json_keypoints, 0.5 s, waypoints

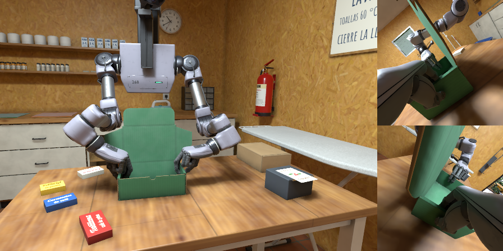R 533 -60 49, -9 8 -99, -11 99 9, 3, tips 13 39 123, 21 57 125, 5 58 125, -12 43 56, -28 40 51. L 505 165 53, 7 -42 -90, -9 90 -43, 4, tips 15 -41 122, 22 -60 125, 5 -59 125, -12 -43 55, -28 -40 51. Base. Camera 1334 123 380, -98 8 -17, 7 100 2
{"right": {"points": [543.7, -69.2, 168.6, 534.2, -71.2, 48.5, 531.6, -48.2, 50.5], "thumb": [13.5, 39.2, 122.9], "index": [21.4, 57.3, 124.5], "middle": [5.0, 57.6, 124.5], "ring": [-11.8, 43.0, 55.7], "little": [-27.7, 39.8, 51.1]}, "left": {"points": [496.1, 215.3, 161.8, 503.5, 175.3, 48.3, 505.8, 154.0, 58.5], "thumb": [14.7, -40.7, 121.6], "index": [21.6, -59.6, 124.9], "middle": [5.0, -59.3, 124.7], "ring": [-11.8, -42.9, 55.4], "little": [-27.8, -40.2, 50.6]}, "base": [0.0, 0.0, 0.000]}

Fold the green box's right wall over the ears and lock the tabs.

{"right": {"points": [543.2, -69.0, 161.6, 532.7, -68.9, 41.6, 530.5, -49.1, 43.5], "thumb": [19.0, 67.9, 108.7], "index": [20.3, 41.0, 117.5], "middle": [5.0, 43.3, 117.4], "ring": [-11.8, 43.5, 57.5], "little": [-27.3, 39.1, 51.6]}, "left": {"points": [518.7, 185.6, 163.9, 504.5, 172.0, 45.1, 507.2, 152.6, 48.6], "thumb": [18.7, -63.6, 110.6], "index": [20.7, -43.0, 117.8], "middle": [5.0, -44.3, 115.7], "ring": [-11.7, -43.1, 56.2], "little": [-27.5, -39.8, 52.0]}, "base": [0.0, 0.3, 0.000]}
